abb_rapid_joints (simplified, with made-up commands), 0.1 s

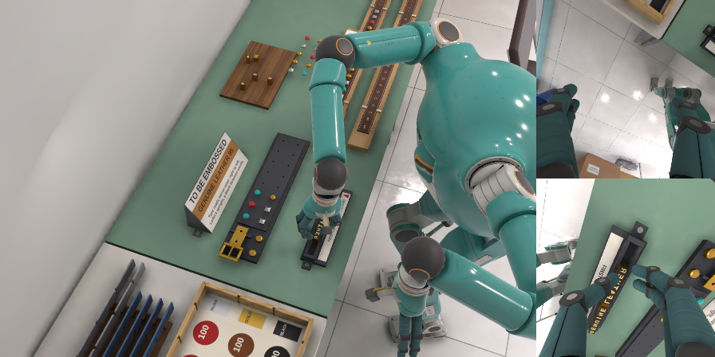R joints 138 14 -97 77 110 -72 85, 442 163 66, 7 -1 -100, 100 5 7, 17, tips 0 -17 146, 12 17 146, -12 17 147. L joints -22 95 79 109 -72 115 -66, 330 480 234, 0 0 -100, 0 -100 0, 126, tips 0 75 145, 12 -74 147, -12 -74 147. Torso joints 367. Base. Camera 634 978 1394, -5 -60 -80, -100 9 0
T_ROB_R: MoveAbsJ [138.4,14.1,-97.3,77.4,109.5,-72.0,84.6], v10, fine, tool0;
T_ROB_R: g_MoveTo 17.3;
T_ROB_R: Set_thumb [0.0,-17.4,145.5];
T_ROB_R: Set_index [11.5,16.6,146.4];
T_ROB_R: Set_middle [-11.5,17.3,147.1];
T_ROB_L: MoveAbsJ [-21.7,95.3,78.8,108.6,-71.9,115.2,-66.2], v10, fine, tool0;
T_ROB_L: g_MoveTo 126.1;
T_ROB_L: Set_thumb [0.0,75.1,145.4];
T_ROB_L: Set_index [11.5,-74.1,146.5];
T_ROB_L: Set_middle [-11.5,-74.1,146.5];
Set_torso [367.4];
Set_base [0.0,0.0,0.0];

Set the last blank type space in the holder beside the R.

T_ROB_R: MoveAbsJ [139.3,21.7,-97.9,85.4,109.6,-71.3,80.6], v400, fine, tool0;
T_ROB_R: g_MoveTo 16.9;
T_ROB_R: Set_thumb [0.0,-17.5,145.5];
T_ROB_R: Set_index [11.5,16.7,146.6];
T_ROB_R: Set_middle [-11.5,17.3,147.0];
T_ROB_L: MoveAbsJ [-21.7,95.4,78.8,108.7,-71.9,115.1,-66.1], v10, fine, tool0;
Set_base [-0.1,-0.1,0.0];
